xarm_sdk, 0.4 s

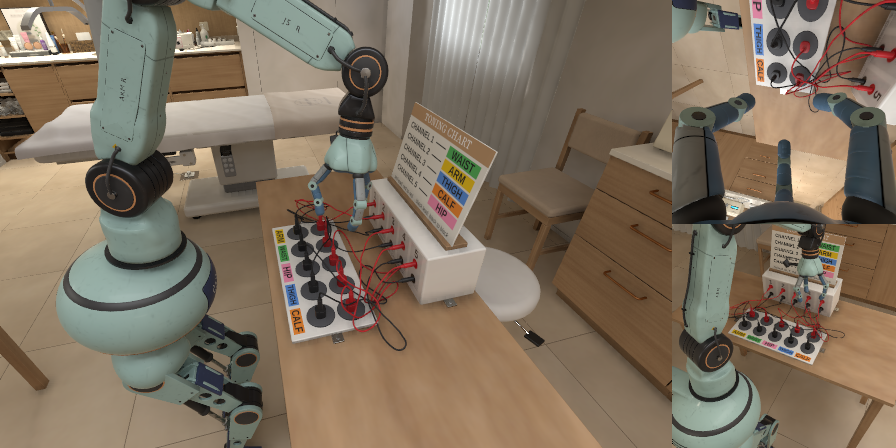R 371 -166 249, -18 -11 -98, 90 -42 -11, 74, tips 0 -45 147, 39 23 146, -39 23 147. Base. Camera 232 -704 612, 18 80 -57, 97 -24 -2
arm.set_servo_cartesian([371.2, -165.9, 249.5, -173.4, 10.1, 66.1])
arm.set_gripper_position(443)
arm.move_thumb(0.0, -44.9, 146.9)
arm.move_index(39.0, 22.6, 146.4)
arm.move_middle(-38.8, 22.8, 146.7)
base.move(0.0, 0.0, 0.0)

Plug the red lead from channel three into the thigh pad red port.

finish()
